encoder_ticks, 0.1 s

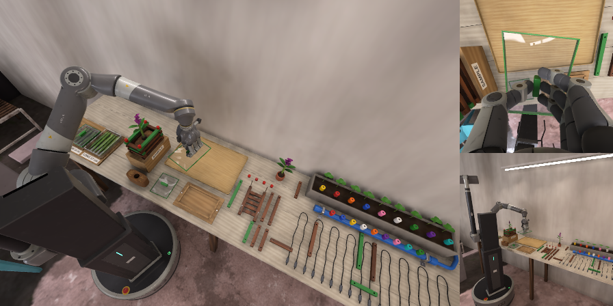R joints 52 59 -76 98 -95 -88 -127, -39 -552 246, 0 0 -100, -98 -20 0, 10, tips 0 -17 176, 30 11 177, 0 16 178, -30 14 177. Torso joints 836. Base. Camera -627 -214 1139, 39 -44 -81, -68 -73 6
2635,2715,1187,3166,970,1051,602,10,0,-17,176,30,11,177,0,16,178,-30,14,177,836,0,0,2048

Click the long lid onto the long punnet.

2633,2714,1186,3168,970,1051,602,0,0,-12,174,30,11,177,0,8,175,-30,12,176,836,0,0,2036
